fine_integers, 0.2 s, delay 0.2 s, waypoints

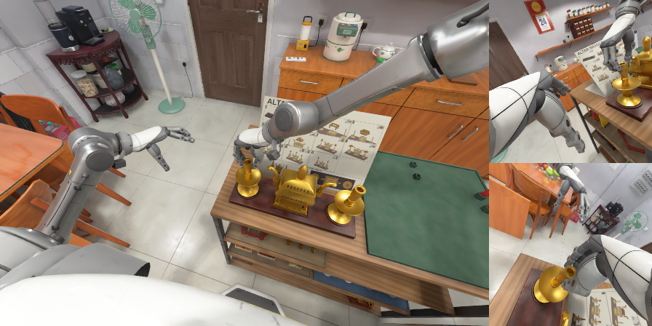R 502 130 176, -1 0 -100, 24 97 0, 21, tips 15 30 134, 25 68 135, 7 66 135, -11 46 60. L 469 361 177, 25 -38 -89, -88 30 -37, 104, tips 9 10 133, 25 -112 135, 6 -113 135, -11 -113 131. Base. Camera 128 23 652, 60 19 -78, 30 -95 0
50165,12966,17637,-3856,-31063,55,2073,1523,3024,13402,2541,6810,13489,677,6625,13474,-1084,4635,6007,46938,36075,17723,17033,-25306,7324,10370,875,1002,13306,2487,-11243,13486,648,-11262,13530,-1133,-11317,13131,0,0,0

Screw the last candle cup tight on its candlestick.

50040,13094,17615,-11410,-29225,-18,653,1523,4624,13002,2447,6257,13335,656,5975,13251,-1080,4550,6067,46920,36261,17732,16944,-25332,7161,10370,875,1002,13306,2487,-11243,13486,648,-11262,13530,-1133,-11317,13131,0,19,-4
